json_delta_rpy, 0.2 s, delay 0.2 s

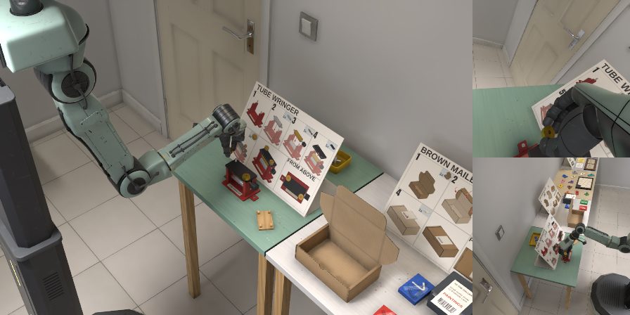R 609 81 136, 0 0 -100, 76 65 0, 17, tips 20 37 148, 31 74 149, 8 72 149, -14 52 67. Base. Camera -308 -1191 1479, 45 60 -66, 80 -60 0

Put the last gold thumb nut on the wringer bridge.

{"arm": {"position": {"x": 3.8, "y": -3.5, "z": -7.2}, "rotation": {"roll": 0.1, "pitch": 0.1, "yaw": 1.5}, "grip": 0.02}}
